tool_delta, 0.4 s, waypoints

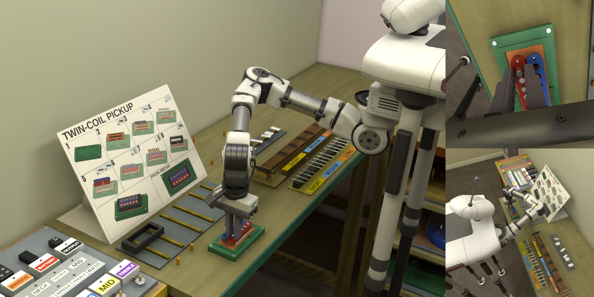R 51 854 1191, 0 100 0, -83 0 55, 13. Base. Camera 910, 1 45 89, 100 -3 0

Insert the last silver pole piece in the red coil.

R501501489500500500500 B500500500
